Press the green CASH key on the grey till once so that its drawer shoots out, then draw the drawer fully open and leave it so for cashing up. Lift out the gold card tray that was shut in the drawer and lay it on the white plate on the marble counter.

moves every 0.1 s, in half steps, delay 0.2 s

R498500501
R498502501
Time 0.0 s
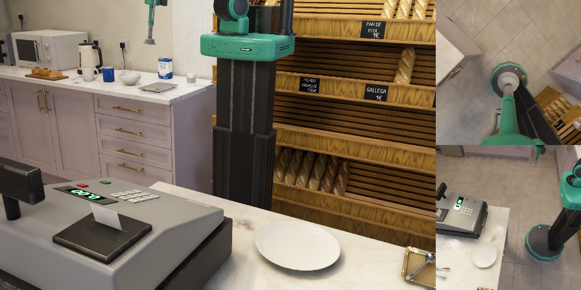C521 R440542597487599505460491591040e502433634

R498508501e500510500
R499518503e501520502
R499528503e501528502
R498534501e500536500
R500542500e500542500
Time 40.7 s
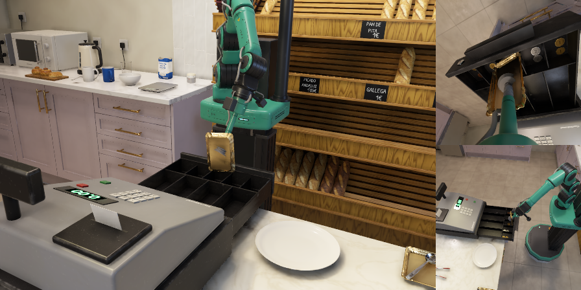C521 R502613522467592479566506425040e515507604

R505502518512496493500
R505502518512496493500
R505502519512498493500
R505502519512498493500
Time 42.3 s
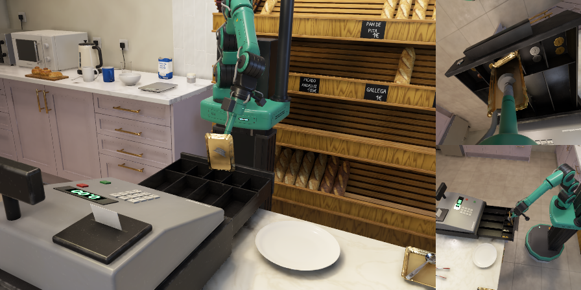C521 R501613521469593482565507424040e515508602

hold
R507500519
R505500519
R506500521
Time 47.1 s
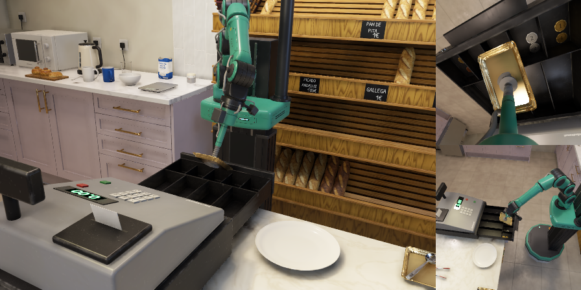C521 R495617510471594484566508425040e512515591

hold
R499500503
hold
R499498503499500498500
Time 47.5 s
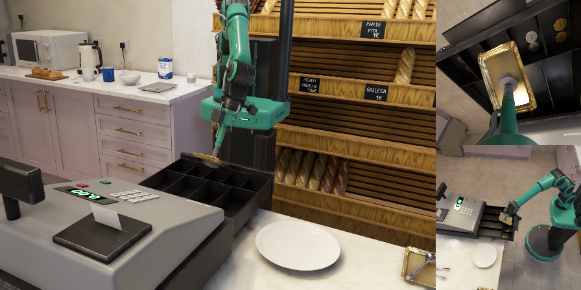C521 R495617509471594484566508425040e512515591

R500492500495502493500
R499486498491504486500
R499480496483506479500
R500478496481508473500
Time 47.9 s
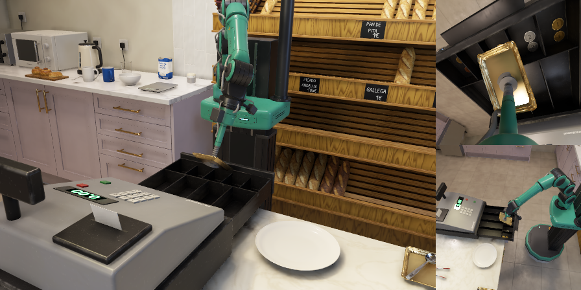C521 R495616509475595481565502424040e511514592

R500476496480510471500
R501476491480510471500
R500476489479516478500
R499480487477524485500
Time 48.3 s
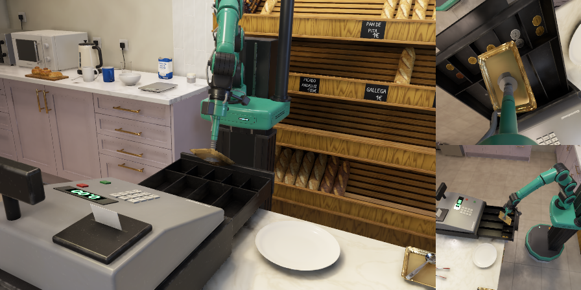C521 R495612507493595468557478421040e506510599

R499486487476526488500
R499492485477526490500
R496496484477526490500
R498496484476524488500
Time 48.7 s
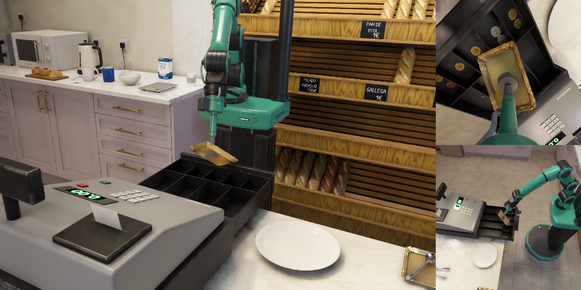C521 R495609504495588454539459417040e506507603

R497498486477524485500
R497496486475524486500
R498498484475522484500
R498498484476522483500
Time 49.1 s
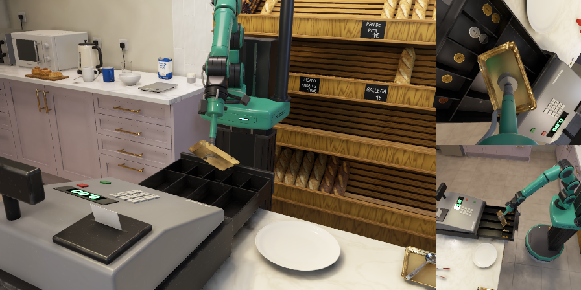C521 R495608500493580440518442421040e506507605

R493496488479520484500
R498496488480516486500
R498496488479516484500
R498496488476516481500
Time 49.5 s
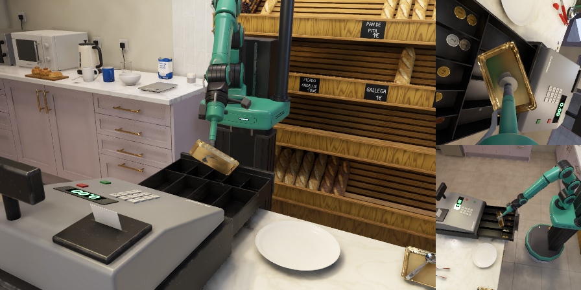C521 R494608496491570429499429430040e506508605

R496502484475518480500
R495510481473518480500
R492518479473516480500
R490524478471514481500
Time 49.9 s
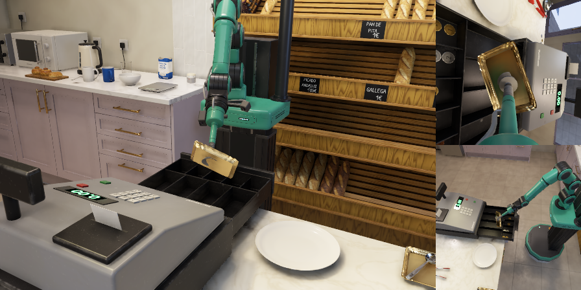C521 R494609492491557418480419445040e506511602

R490528478470512484500
R490530480473510485500
R491524482477508485500
R493518488483506489500
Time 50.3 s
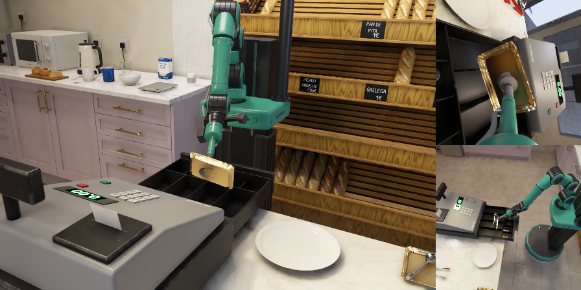C521 R492614488489543410466414463040e504518595

R495508493487504494500
hold
R499498503
hold
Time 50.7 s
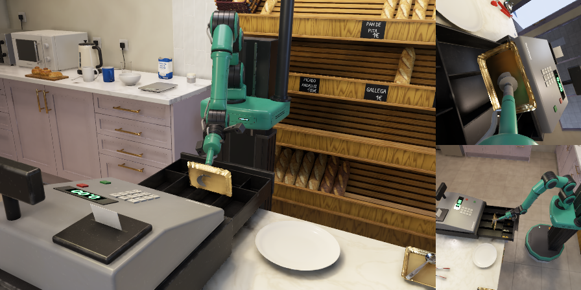C521 R491618485488533406459413474040e503525588

hold
R499500503
R499504503
R499504503
R499504503501500497500
R499504503503500497500
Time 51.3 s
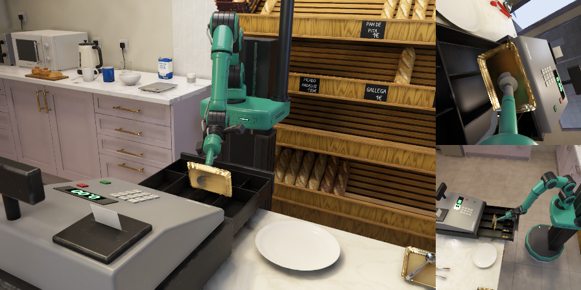C521 R491618485488533406459413475040e503526587

R500504504506500498500
R500506506507500497500
R500508506507500495500
R500510506
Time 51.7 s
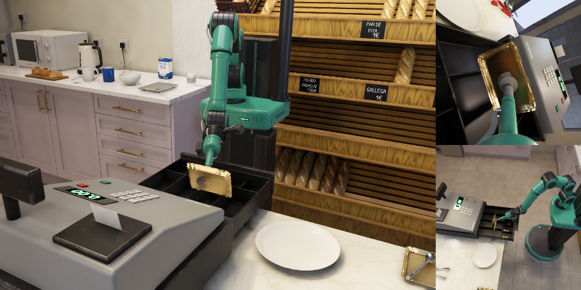C521 R491619485489536407457414472040e503525587

R500510506500500500500
R501512508
R501514508503502497500
R501516508
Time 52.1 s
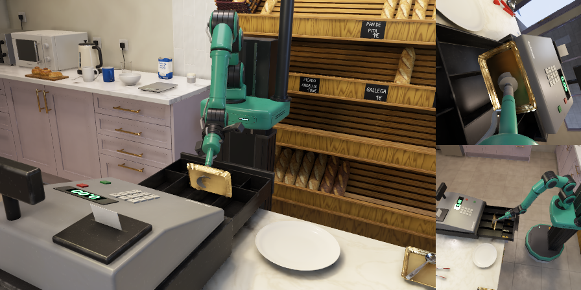C521 R491619484489537408457414471040e503525587

R499498503498500501500
hold
hold
hold
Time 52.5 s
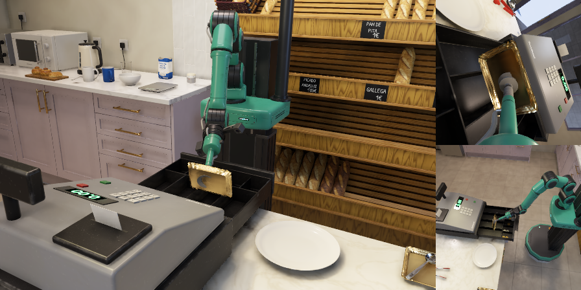C521 R491619484489537408457414471040e503525587

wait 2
R500502504
R500504506
R500508506
R500510506500500500500
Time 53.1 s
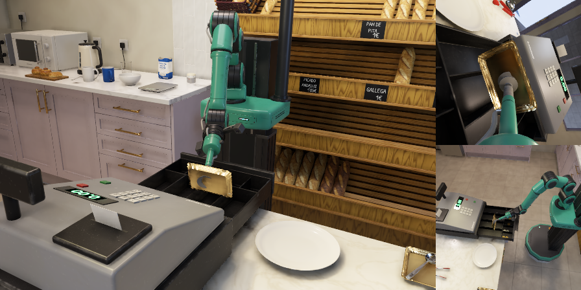C521 R491619484489536407457414472040e503525587

R499514509498500501500
R499516509496500501500
R499518509504500499500
R498518507510500494500
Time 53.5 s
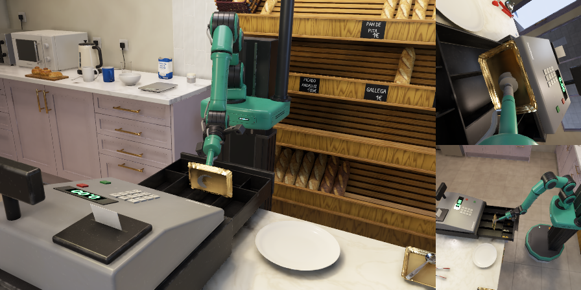C521 R491619485489533406459413474040e503527586

R497518508503500497500
R497518508494502502500
R497520510502502499500
R497520510510500494500
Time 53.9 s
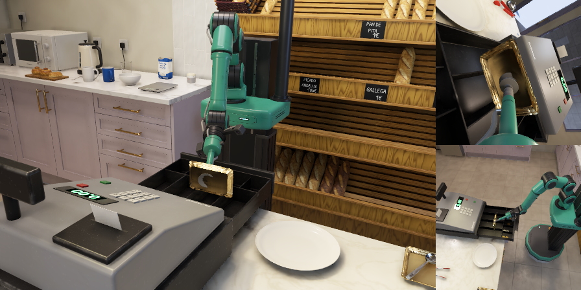C521 R491620485488534407458413474040e503527586

R499522509503500497500
R499524509494500502500
R499526509500500500500
R498526511511500496500
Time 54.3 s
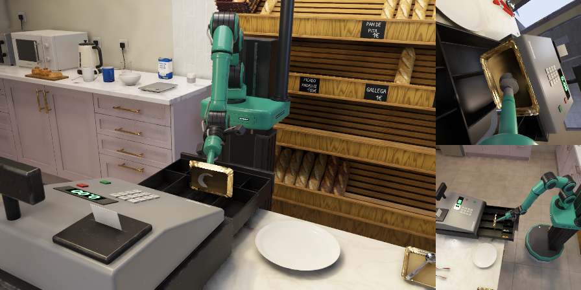C521 R491620485488535407457414473040e503526587

R498528511506498498500
R501528513495498504500
R499528513499500503500
R499528513507500497500
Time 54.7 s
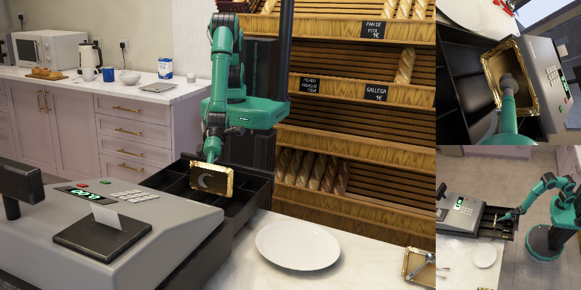C521 R491621484489533406458413474040e503528585

R498528511
hold
hold
hold
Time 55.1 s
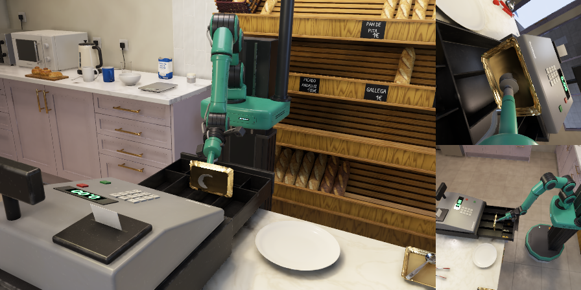C521 R491621485489535407457414473040e503528586

R500526511501500502500
R500528511499500503500
R499528509506500498500
R499530509512500493500
R499530509506498498500
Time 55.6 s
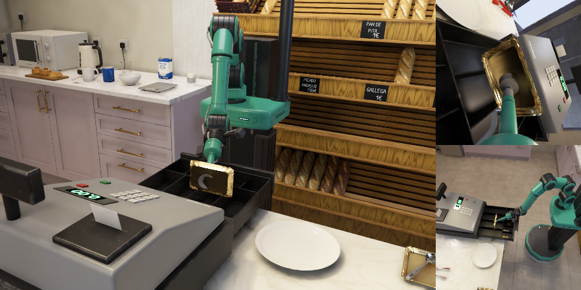C521 R491621484488533406458413475040e503528585

R500530511497498503500
R498530511503500501500
R498532511511500496500
R500532511504500499500
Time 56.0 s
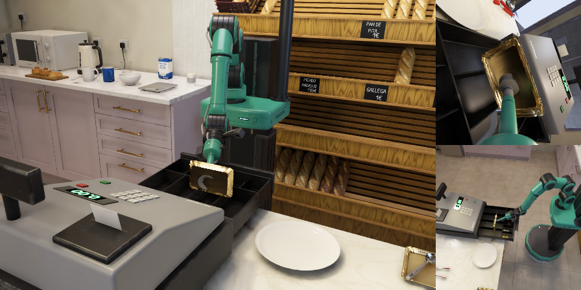C521 R491622484489533406458413474040e503529585

R500532511495500504500
R501532513503500501500
R499532513513500495500
R499532513506498498500
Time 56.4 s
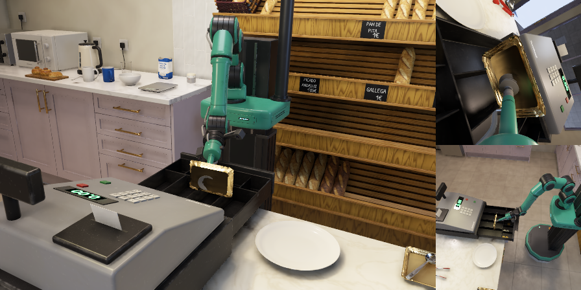C521 R491623484488533406458413475040e503529584

R500532511495498504500
R500532511499500503500
R499532513507500497500
hold
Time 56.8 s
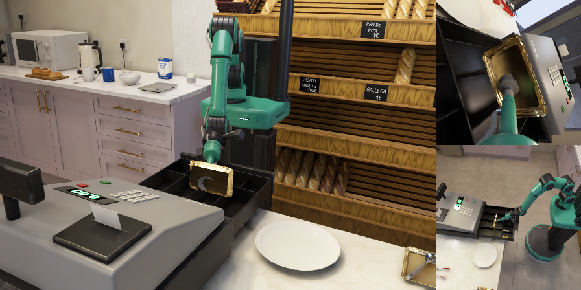C521 R491623484488532406458413475040e503530584

hold
hold
R498534511507500497500
R498536511511500496500
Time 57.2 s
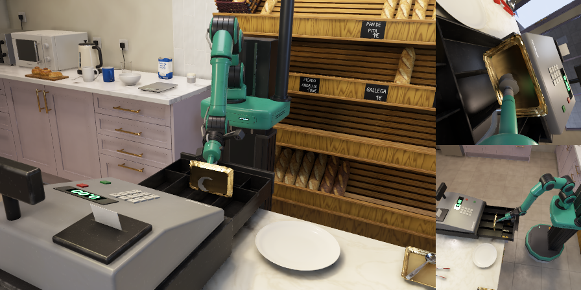C521 R491623484489535407457414473040e503529584

R499538513511500496500
R499540513511500496500
R499542513513500495500
R499542515513498495500
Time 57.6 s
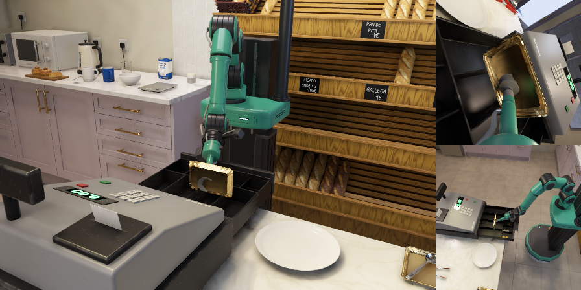C521 R491624483489540409455416469040e503528585

hold
hold
hold
R500540517508500499500
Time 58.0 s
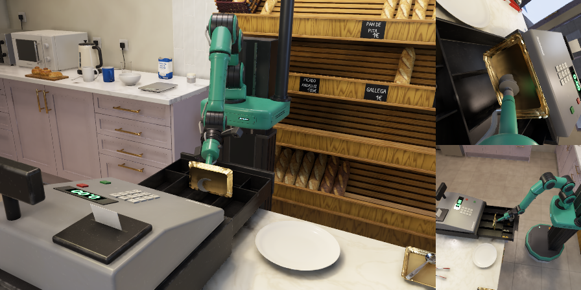C521 R491624483491543410453419466040e502527585

R500542517511500496500
R499542515515500494500
R499542515517500494500
R499540515517498494500
R498538516514498492500
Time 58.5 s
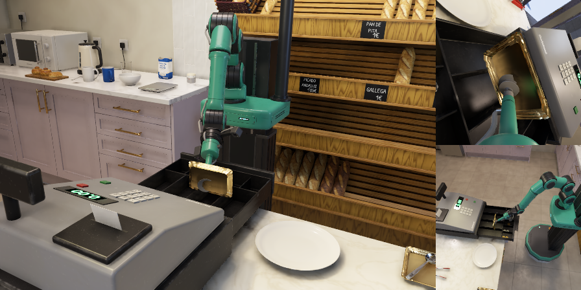C521 R491626483492549413451422461040e502526586

R497534514509500496500
hold
hold
hold
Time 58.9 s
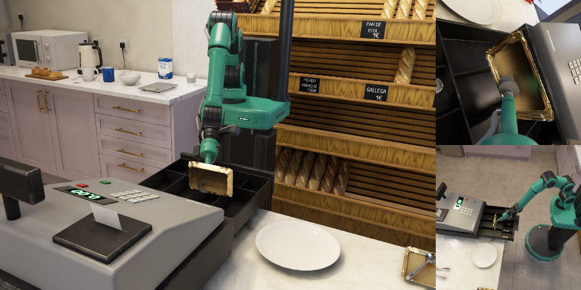C521 R491628483494555417448427455040e502526586

hold
hold
R501494504
R501494504
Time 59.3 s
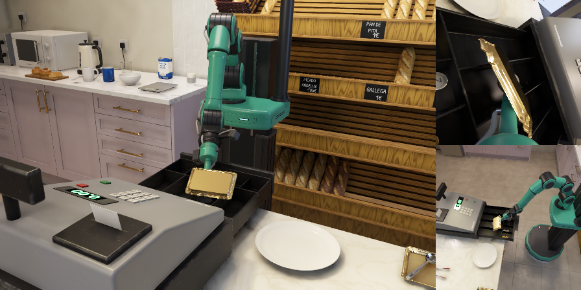C521 R490631484494556418448428454040e501527585

hold
hold
hold
hold
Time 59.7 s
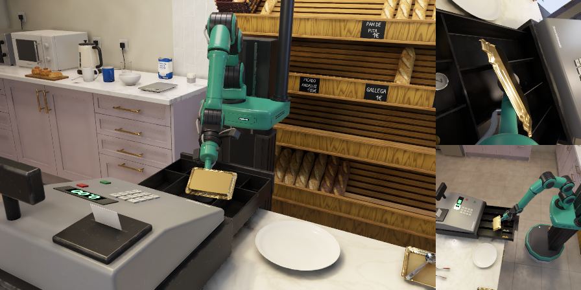C521 R491631484494556418448427454040e501527585

hold
hold
hold
hold
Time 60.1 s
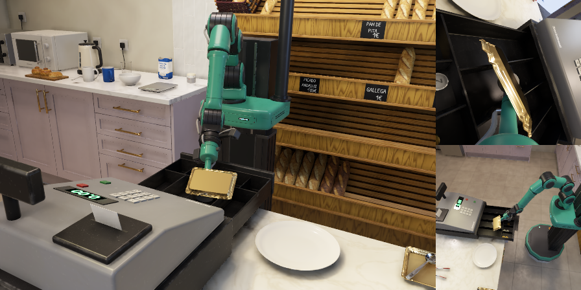C521 R491631484494556417448427455040e501527585

R503498507502500499500
R506498515
R509498522504500499500
R512498525506500500500
R512500525509498501500
R510504522511498500500
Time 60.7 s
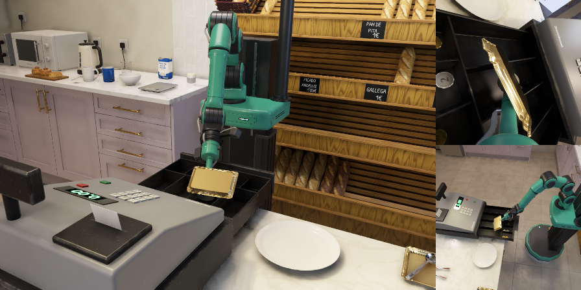C521 R492631487494558419448429453040e502524587

R505506513517500500500
R502510506521502498500
R501510502523502500500
R501508504523500500500
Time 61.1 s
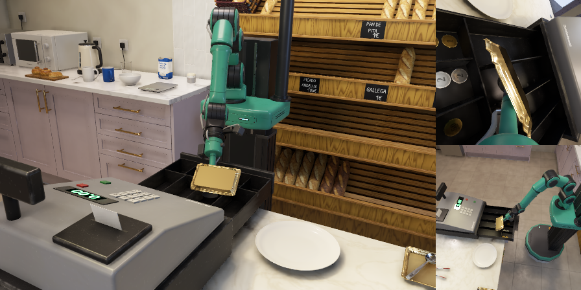C521 R494632491494566425448434445040e504522588

R501502504518500497500
R500500504513500499500
R497498503511502500500
R495498504511502500500
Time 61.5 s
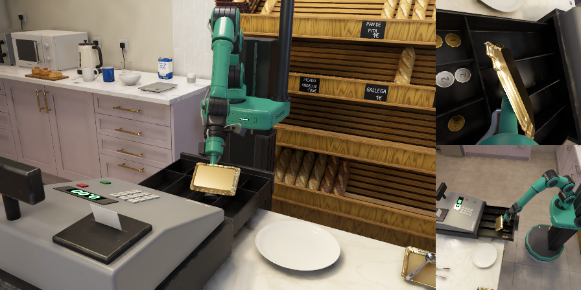C521 R495634491495577436447444436040e504522587

R501498504510500498500
R507500506514498497500
R503500507520498497500
R501498508520500497500
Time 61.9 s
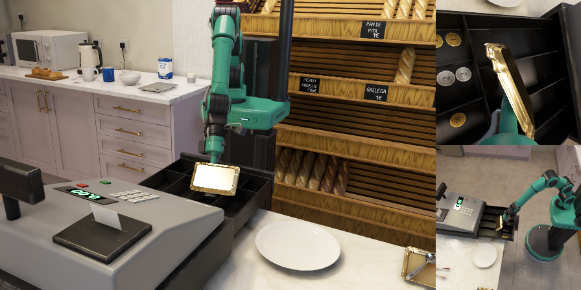C521 R495634491494582443447449433040e505521586

R499496509519500499500
R501496508516500498500
R502496506512500498500
R500500504506500500500
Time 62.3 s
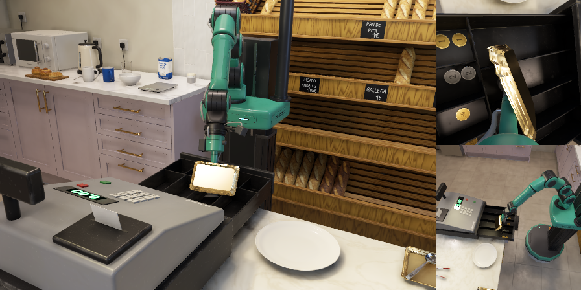C521 R496633492495589455447460425040e504522584

hold
R499498503500500500500
hold
hold
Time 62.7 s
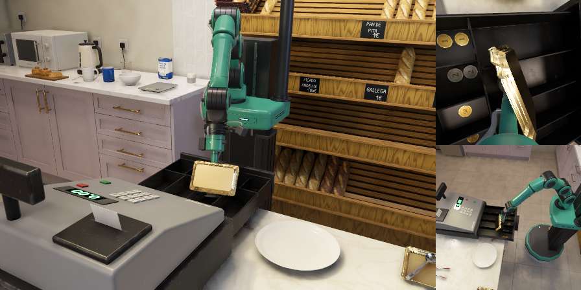C521 R496634493496591460446464424040e504522583

hold
hold
R499500503
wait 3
R500494506
R502488510
R504482516
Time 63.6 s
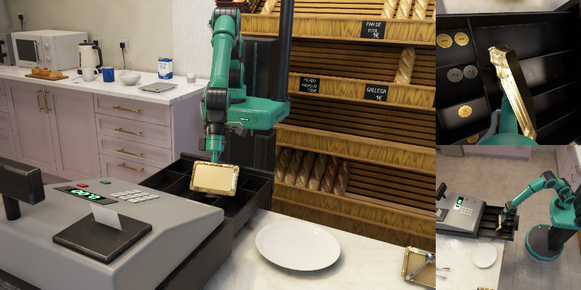C521 R496634493496591460446464424040e504522583

R505478518500498500500
R504474516
R503474514
R503474514
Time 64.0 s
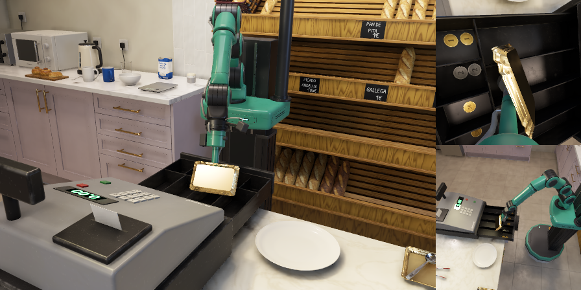C521 R497630496496591459447464423040e505519587

R502472512
R502472512
R502472510
R502472510
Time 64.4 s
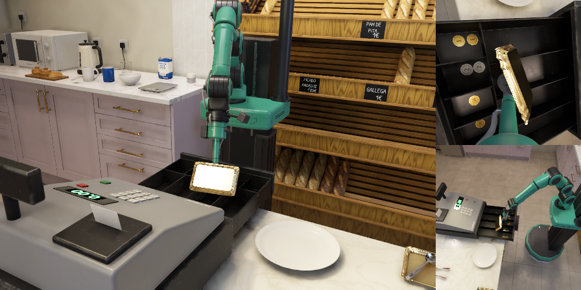C521 R498625498496591459447464423040e506515591

R501472508
R498476501
R496478489
R493486481
